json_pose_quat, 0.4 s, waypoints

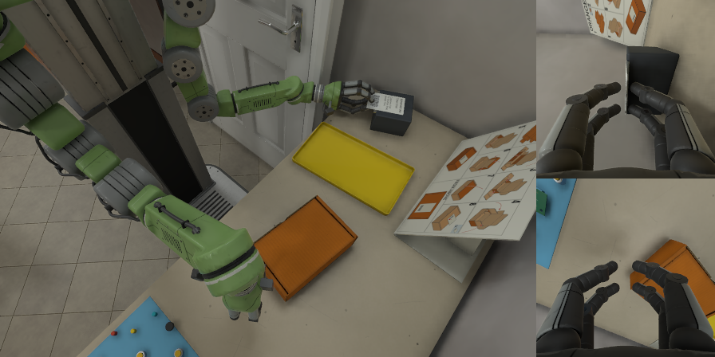R 582 -147 940, 4 0 -100, -58 82 -2, 19, tips 18 -18 147, 18 17 146, -18 18 146, -18 -17 146. L 438 546 876, 86 51 0, 0 0 -100, 12, tips 19 14 146, 18 -15 146, -18 -14 146, -18 13 147. Base. Camera 688 -170 1578, -36 34 -87, 73 68 -4
{"right": {"position": [0.582, -0.147, 0.940], "rotation": [0.017, -0.303, 0.953, -0.007], "gripper": 0.019, "thumb": [0.018, -0.018, 0.147], "index": [0.018, 0.017, 0.146], "middle": [-0.018, 0.018, 0.146], "ring": [-0.018, -0.017, 0.146]}, "left": {"position": [0.438, 0.546, 0.876], "rotation": [0.615, -0.615, 0.348, -0.349], "gripper": 0.012, "thumb": [0.019, 0.014, 0.146], "index": [0.018, -0.015, 0.146], "middle": [-0.018, -0.014, 0.146], "ring": [-0.018, 0.013, 0.147]}, "base": [0.000, 0.000, 0.000]}

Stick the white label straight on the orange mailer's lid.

{"right": {"index": [0.018, 0.018, 0.146], "middle": [-0.018, 0.018, 0.147], "ring": [-0.018, -0.018, 0.147]}, "left": {"gripper": 0.000, "thumb": [0.019, 0.007, 0.146], "index": [0.018, -0.007, 0.146], "middle": [-0.018, -0.008, 0.146], "ring": [-0.018, 0.005, 0.146]}}
